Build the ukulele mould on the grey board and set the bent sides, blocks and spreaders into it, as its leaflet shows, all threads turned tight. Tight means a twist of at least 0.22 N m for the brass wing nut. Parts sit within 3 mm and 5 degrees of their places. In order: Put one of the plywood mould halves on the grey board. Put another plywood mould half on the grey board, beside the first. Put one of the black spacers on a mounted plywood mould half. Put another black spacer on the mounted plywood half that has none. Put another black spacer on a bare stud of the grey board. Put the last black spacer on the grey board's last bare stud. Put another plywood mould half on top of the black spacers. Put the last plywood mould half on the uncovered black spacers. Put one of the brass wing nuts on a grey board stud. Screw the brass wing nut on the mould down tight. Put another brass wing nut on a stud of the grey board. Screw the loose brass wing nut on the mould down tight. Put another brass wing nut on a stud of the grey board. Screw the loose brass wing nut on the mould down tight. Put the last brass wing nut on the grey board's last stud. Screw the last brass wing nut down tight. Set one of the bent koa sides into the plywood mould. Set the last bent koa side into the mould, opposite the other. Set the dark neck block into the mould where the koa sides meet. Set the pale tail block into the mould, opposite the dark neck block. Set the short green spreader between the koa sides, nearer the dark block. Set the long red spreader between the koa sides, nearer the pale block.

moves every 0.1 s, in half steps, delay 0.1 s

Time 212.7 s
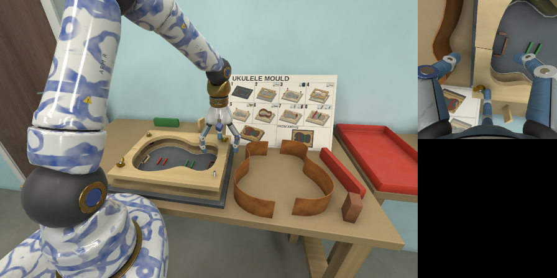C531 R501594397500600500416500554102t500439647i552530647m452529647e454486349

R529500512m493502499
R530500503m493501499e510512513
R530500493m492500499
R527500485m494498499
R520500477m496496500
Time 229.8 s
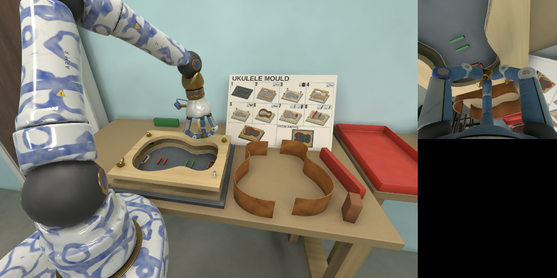C531 R487589400511599500585491552011t500483631i510505631m489505631e427486353

R522502393495432509500
R529506394498434509500
R534508397500436507500
R531514413498444506500
R525520431499456504500
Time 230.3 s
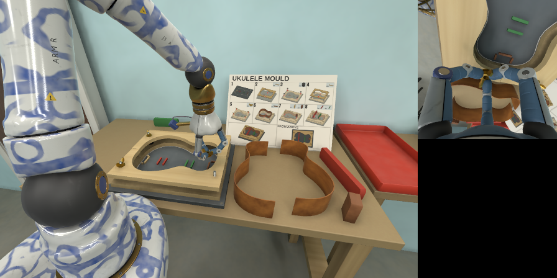C531 R492590373503600503541496591011t500484632i510506632m489506632e440476333

R516520459499474502500
R507516480499488502500
hold
R501502498498500499500m508494495
R501500498
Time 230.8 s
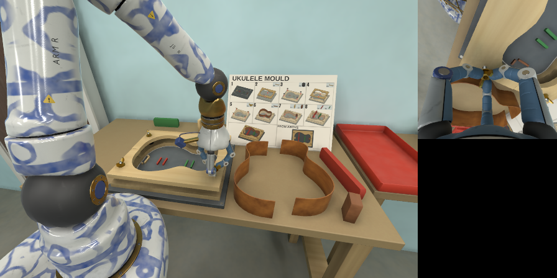C531 R495594363500600503519497598011t500484632i510506632m489506632e444476331

hold
hold
hold
R500502500
R500506500
R500506500
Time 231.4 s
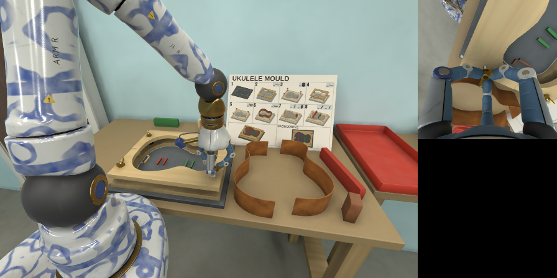C531 R495594363500600502520498598010t500483632i510506632m489506632e444476332

R501506498
R501506498
R500506500
R500506500
R500506500
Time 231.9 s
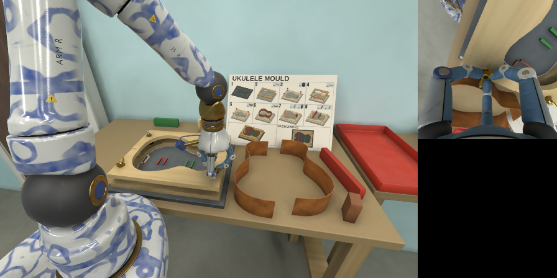C531 R495596363500600502520498598010t500483632i510506632m489506632e444477333

R500508500
R500508500
R500508500
R500506500
R500504500e496504512
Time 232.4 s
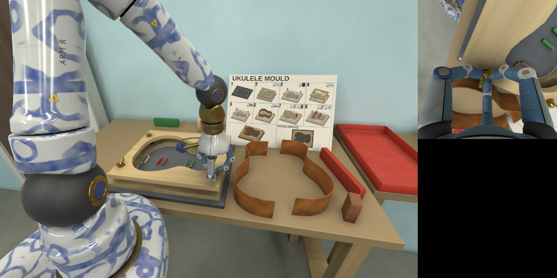C531 R495598363500600502520498598010t500484632i510506632m489506632e445477335

R500500500e500500500
hold
hold
hold
hold
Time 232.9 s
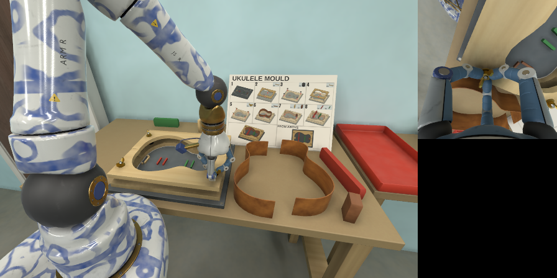C531 R495598363500600502520498598010t500484632i510506632m489506632e445477335

Ri494495496m508495495
R500500500500514500500
R501500498500554500500
R503500500500592500500
R503500500500612500500
R502500497500614500500e476512532
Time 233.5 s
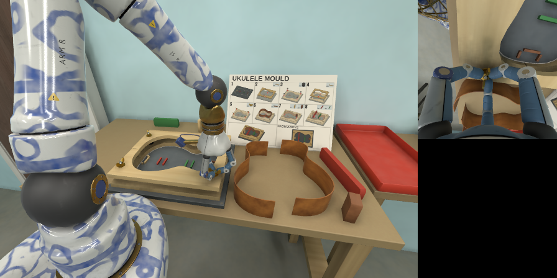C531 R496598363501600502561498579010t500484632i511504632m491507632e443478337

R502500497500614500500i492498495
R501500498500614500500
R500500497500614500500m505492494
R500500497500614500500
R500500497500614500500
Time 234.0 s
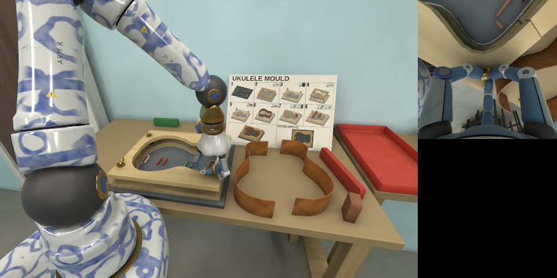C531 R496598362501600500599499488010t500484632i511505632m491507632e437481345

R500500497500614500500e464534553
R498500499500614500500
R498500499500614500500
R498500499500614500500
R497500500500614500500
